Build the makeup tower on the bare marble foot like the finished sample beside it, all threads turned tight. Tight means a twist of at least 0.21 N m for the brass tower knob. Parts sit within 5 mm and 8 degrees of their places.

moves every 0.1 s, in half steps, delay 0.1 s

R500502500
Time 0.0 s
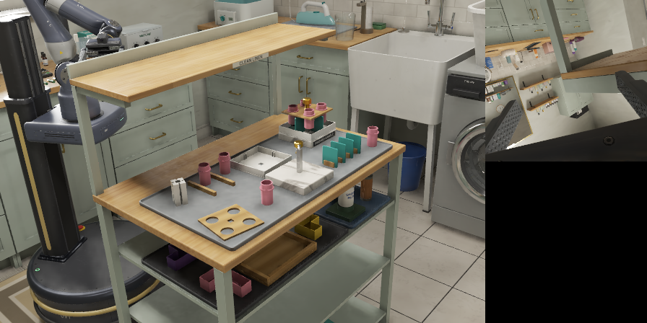C525 R379604669503523403600501503110e313539722

B499498501
B496493505
B491486510
R499504496 B486479514
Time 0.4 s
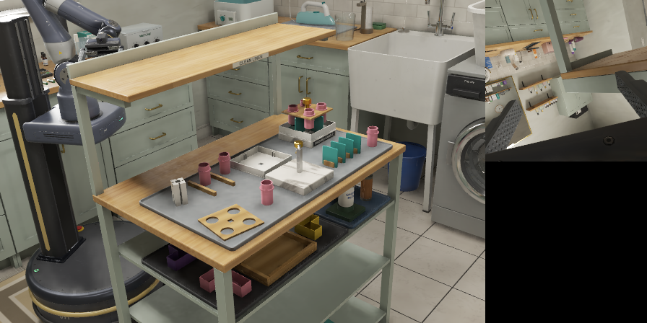C525 R378604668504523403600501505110e311539720

B482472519
B479465523
B476459527
B473455530
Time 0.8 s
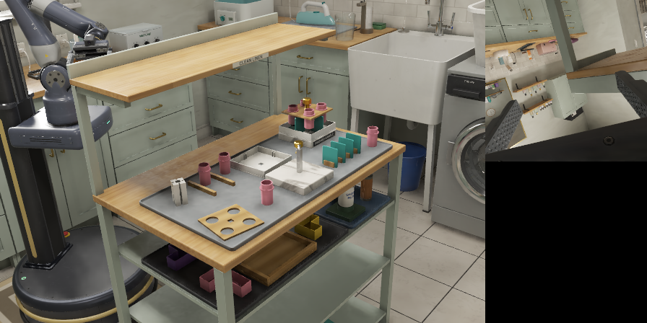C525 R369605660511523403599501511110e299539707

B471451534
B468446537
B466443538
B465442539
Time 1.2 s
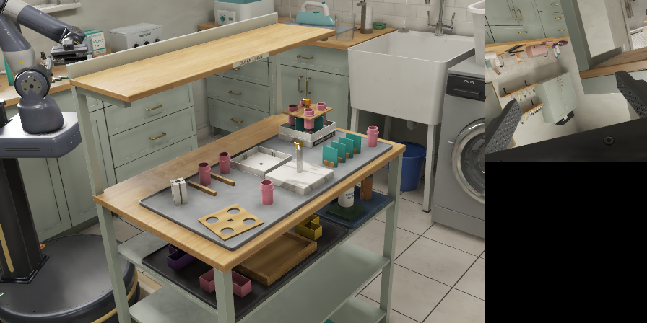C525 R357604646522523405597501522110e282539685

B465441540
B464440541
B465439541
B466441539
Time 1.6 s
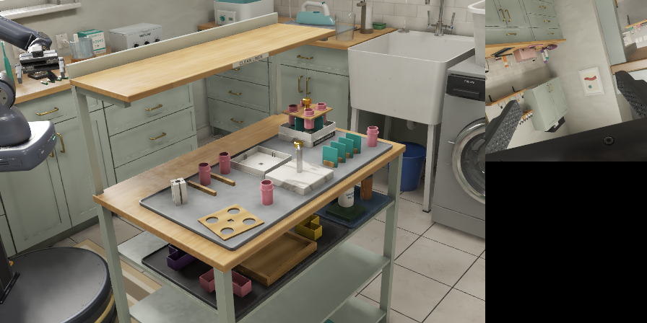C525 R344604628533523408594500534110e269538660

B467445537
B468447536
B471451533
B473455530
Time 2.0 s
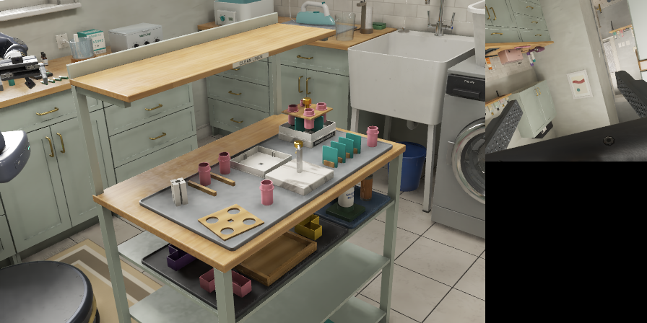C525 R336604613543523413590501544110e259537635

B476461526
B479468523
B484473519
B488479514
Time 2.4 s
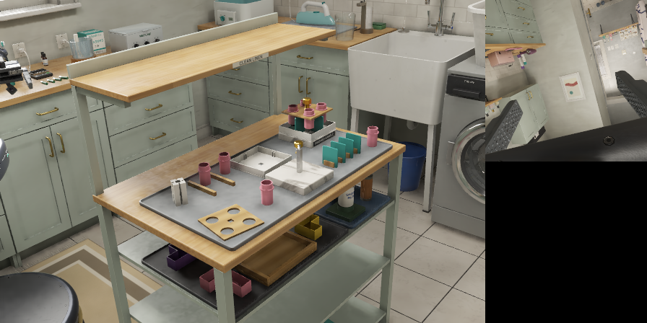C525 R331605601549523416586501550110e253537622

B492486510
B497494505
R493496512 B500498502
B501497503
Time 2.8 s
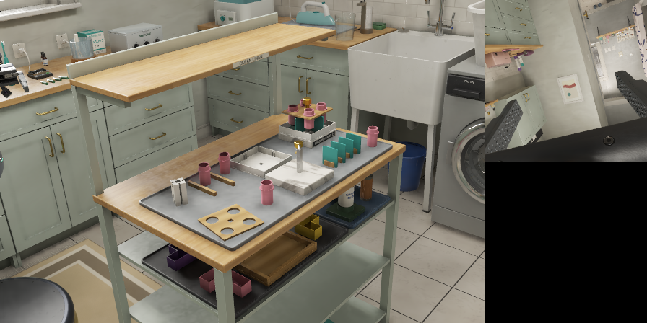C525 R331605598551523417585501552110e251537615

B502493504
B502488505
B502483507
B502479508
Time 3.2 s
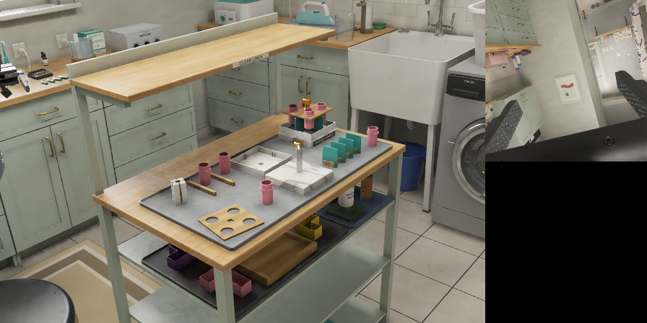C525 R333605595552523418584501553110e252538610

B502476509
B502471510
B503468512
B504465514
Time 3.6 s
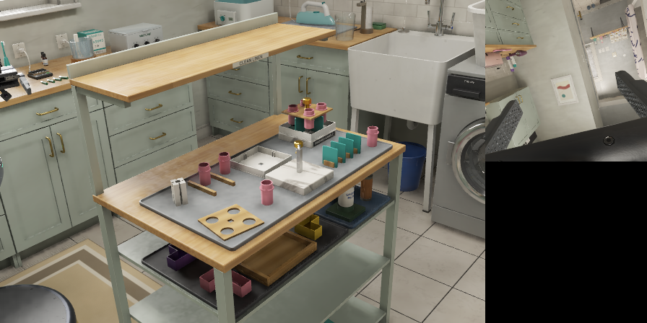C525 R337604586555523419583501556110e256538598

B505461516
B505457517
B505454518
B506451519
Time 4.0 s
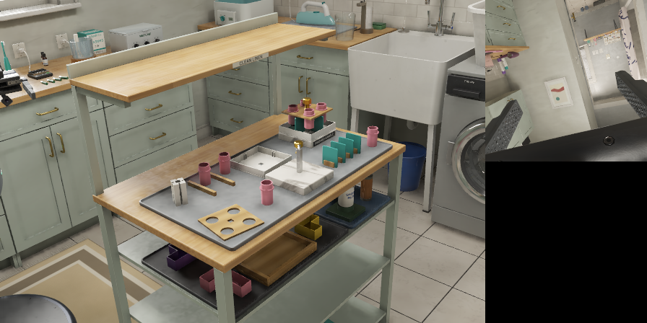C525 R346604573559523422580501560110e264538581

B507449521
B507446522
B507443523
B508440524
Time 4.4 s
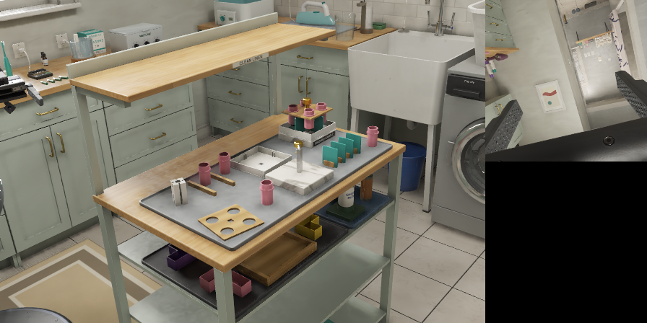C525 R357604558564523426576501566110e276538559

B508438525
B508436526
B509433527
B509433527
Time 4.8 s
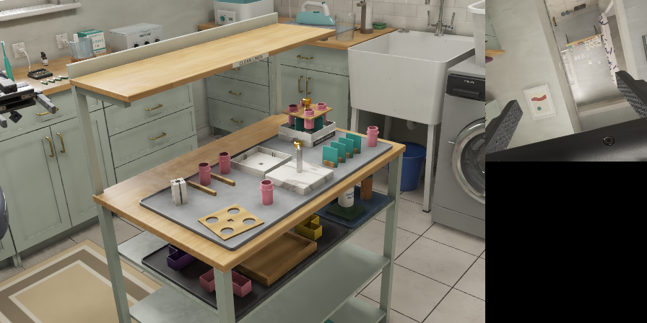C525 R373604539569523432570501571110e291538535

B509430528
B509429529
B510427530
B511428529
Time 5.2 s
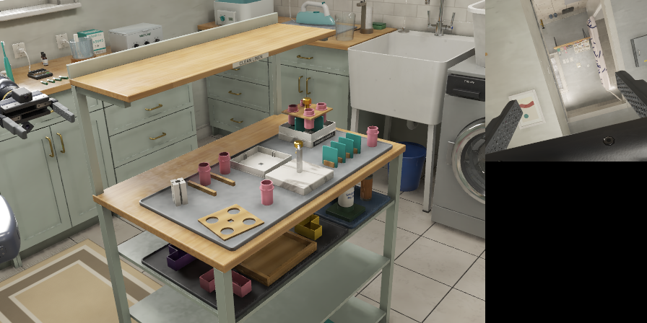C525 R391605522575523438563501577110e310538509

B512426529
B512427529
B511425531
B509425531
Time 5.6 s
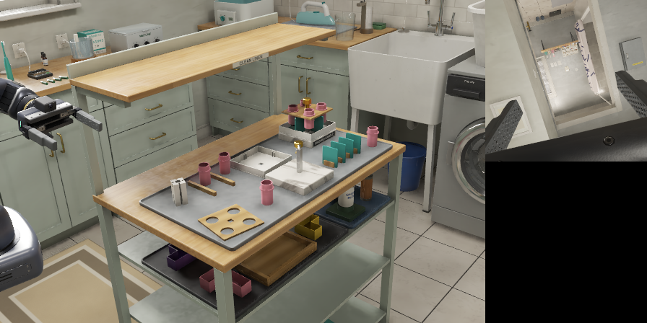C525 R413605505580523445556501583110e330539482

B508425530
B508425530
B509427530
B510426530
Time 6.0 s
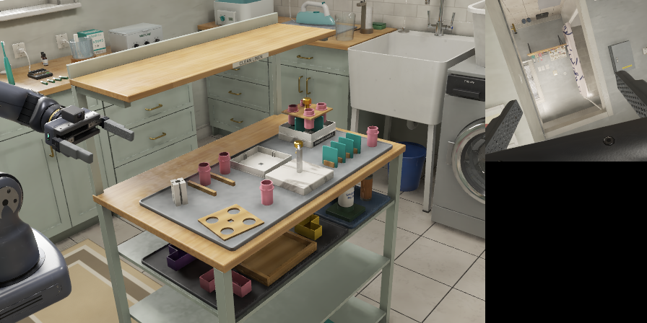C525 R435605489585523453548501588110e355539458

B509428529
B509430528
B509430529
B509431528
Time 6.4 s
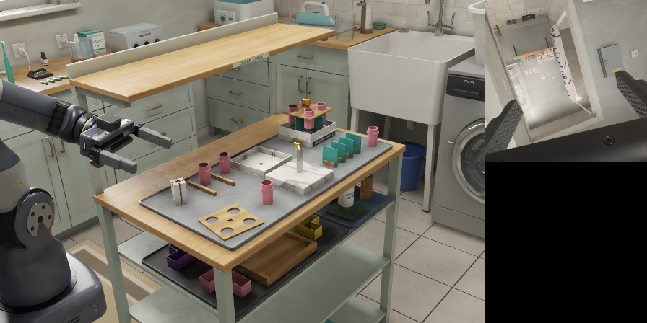C525 R458605476589523461540501591110e381539438

B509434527
B509435526
B508438525
B508441525
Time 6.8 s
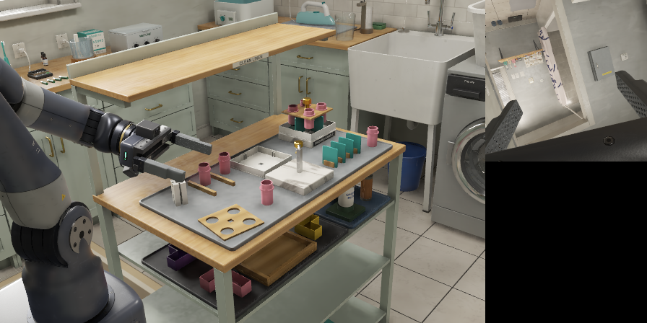C525 R478604465592522467533500594110e406539422

B510443525
B511445524
B510447522
B506451519
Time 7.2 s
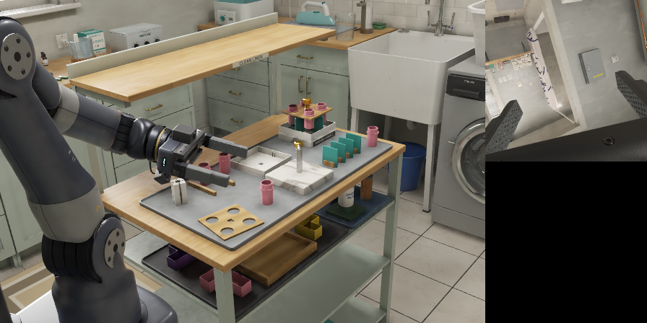C525 R499604459594523474526501596110e428538414

B503455517
B502458516
B502462515
B503464514
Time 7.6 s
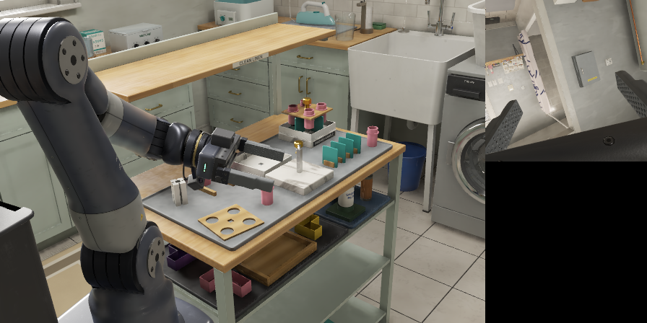C525 R513604454595523479521501598110e445538405

B504467513
B504471511
B504475509
B504479507
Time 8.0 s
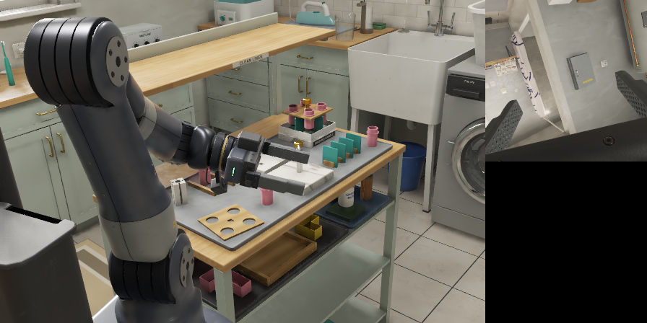C525 R524604451596523483517500598110e458538401

B503482506
R504504509 B502486505
B502491503
B501495502
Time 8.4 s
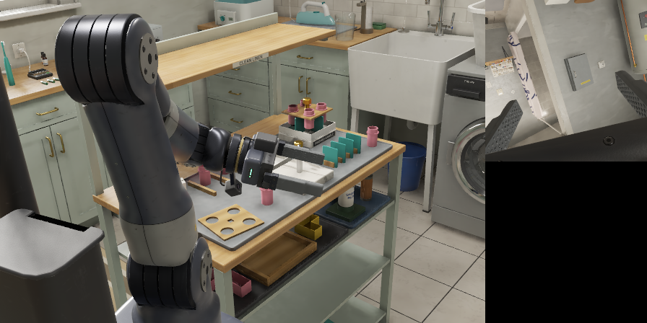C525 R530605450596523484516501599110e465537401

hold
hold
R505506505
B501498502
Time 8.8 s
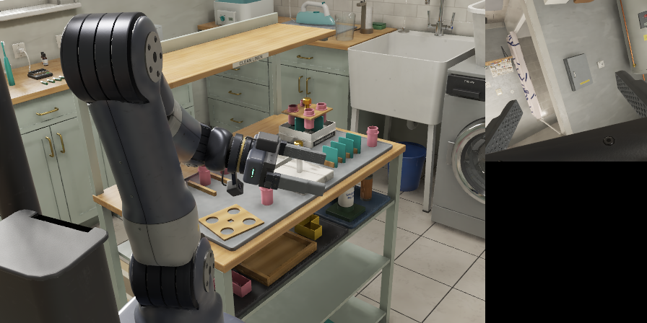C525 R530605451596523484516501599110e465537402

B503494505
B506489510
B508484514
B510480518
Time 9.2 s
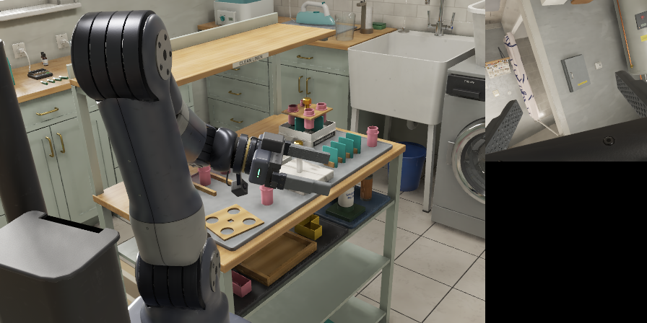C525 R534605452596523487513501599110e470537403

B512475523
B515471528
B517467531
B519463535
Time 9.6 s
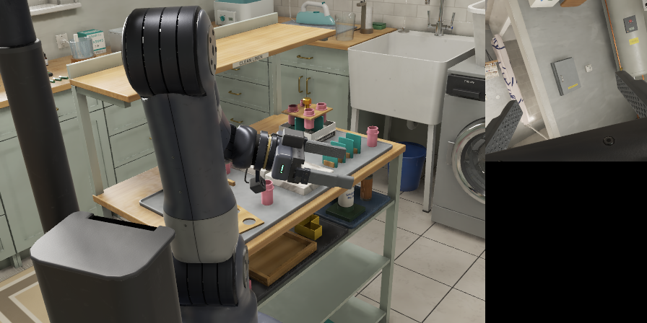C525 R544605458597523495505501600110e485537405

B521459539
B523456542
B526453545
B528450547
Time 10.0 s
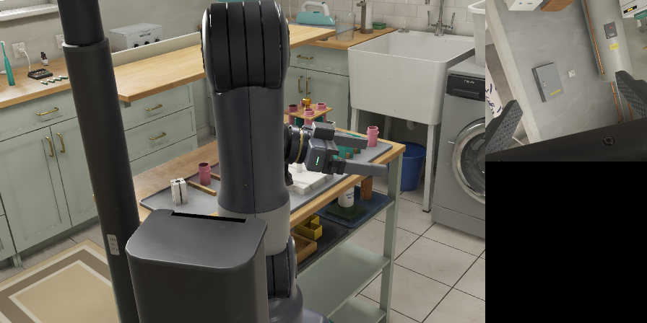C525 R559605469597523507493501600110e507537408

B530446551
B531444553
B536442559
B535439557
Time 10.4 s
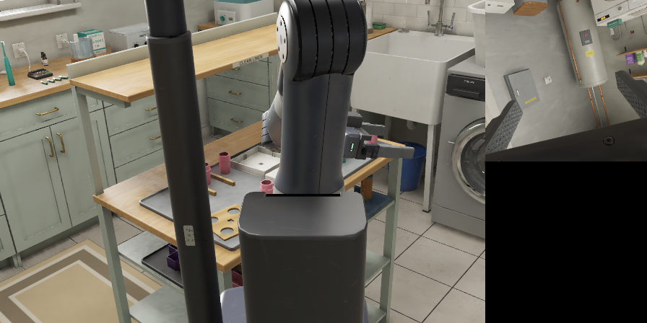C525 R575605486595523523476501597110e534538413

B534437557
B535437558
B535438558
B536438560
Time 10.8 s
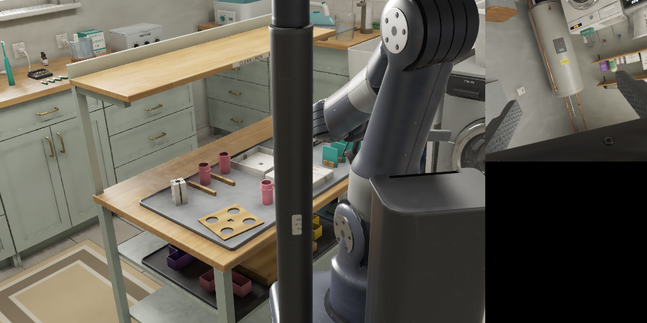C525 R595605506589524539460500591110e564537429

B539434559
B539433556
R491500498 B536436559
B534437561
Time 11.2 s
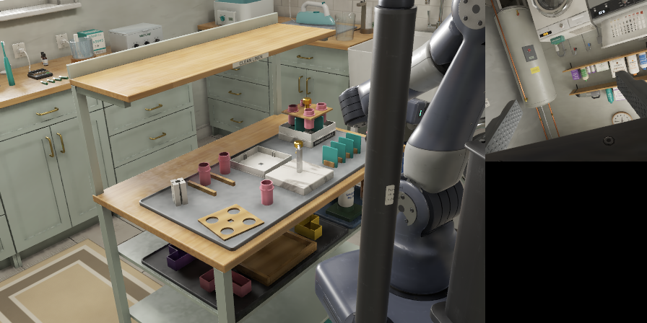C525 R605605533580523555444501583110e592537453

B532440559
B531442557
B531443556
B531444554
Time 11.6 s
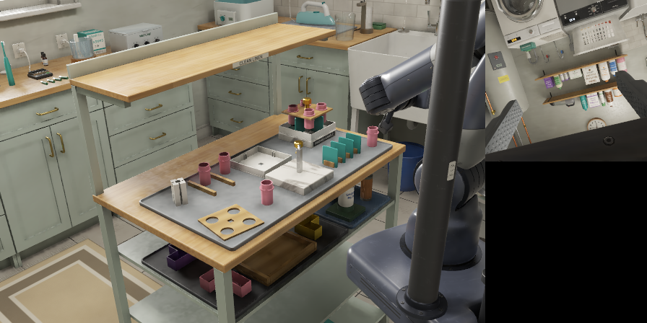C525 R611605557570523568430501571110e613537476

B530447550
B531451550
B530454547
B527457542
